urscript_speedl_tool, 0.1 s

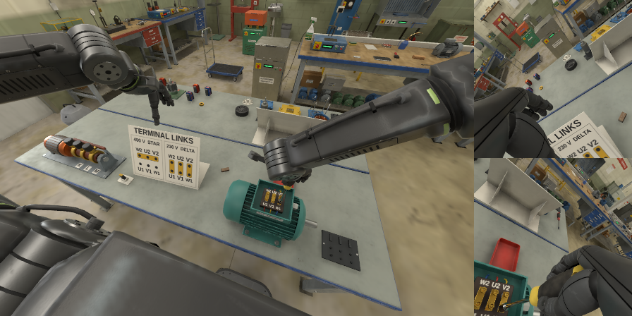R 156 412 258, 5 100 -7, 70 1 71, 22, tips 14 28 105, 18 61 105, 4 64 105, -10 59 102, -23 60 92. L -219 275 412, 0 100 0, -12 0 -99, 81, tips 13 10 103, 18 -89 104, 3 -90 105, -11 -90 102, -24 -88 86. Base. Camera 802, 0 77 64, 100 0 0

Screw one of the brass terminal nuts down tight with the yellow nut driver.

speedl(in_tool([0.000, -0.007, -0.062, 0.03, 0.04, -0.36]), a=5) # right
rq_move(233) # right
set_thumb([-0.016, -0.002, 0.003]) # right
set_index([0.000, 0.000, 0.000]) # right
set_middle([0.000, 0.000, 0.000]) # right
set_ring([0.000, 0.000, 0.000]) # right
set_little([0.000, 0.000, 0.000]) # right
speedl(in_tool([-0.001, -0.005, 0.002, 0.00, 0.00, 0.00]), a=5) # left
rq_move(0) # left
set_thumb([0.000, 0.000, 0.000]) # left
set_index([0.000, 0.000, 0.000]) # left
set_middle([0.000, 0.000, 0.000]) # left
set_ring([0.000, 0.000, 0.000]) # left
set_little([0.000, 0.000, 0.000]) # left
set_base([0.000, 0.000, 0.00])
